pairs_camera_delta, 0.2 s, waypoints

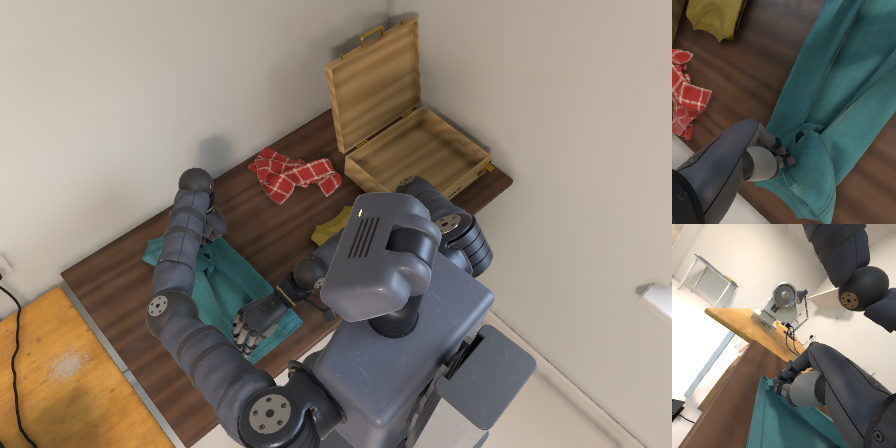R -199 281 1295, -45 77 44, -60 11 -80, 0, tips 16 42 125, 23 52 126, 7 51 126, -12 47 122, -28 49 109. L -342 47 1424, -62 55 56, -72 -13 -68, 0, tips 12 -52 122, 21 -46 124, 2 -54 128, -13 -47 122, -28 -49 109. Base. Camera 1266, 4 -57 -82

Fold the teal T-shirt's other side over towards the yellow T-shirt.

R: position x=+3 y=-2 z=+2 thumb thumb_x=+4 thumb_y=+39 thumb_z=-23 index index_x=-4 index_y=-23 index_z=-12 middle middle_x=-3 middle_y=-13 middle_z=-7 ring ring_x=+0 ring_y=+1 ring_z=+0 little little_x=+0 little_y=+0 little_z=+0 | L: position x=+0 y=+0 z=+3 thumb thumb_x=+7 thumb_y=-31 thumb_z=-19 index index_x=-3 index_y=+18 index_z=-10 middle middle_x=+3 middle_y=+15 middle_z=-8 ring ring_x=+0 ring_y=-1 ring_z=+0 little little_x=+0 little_y=+0 little_z=+0 | base forward=+0 left=+0 turn_left=+0.0
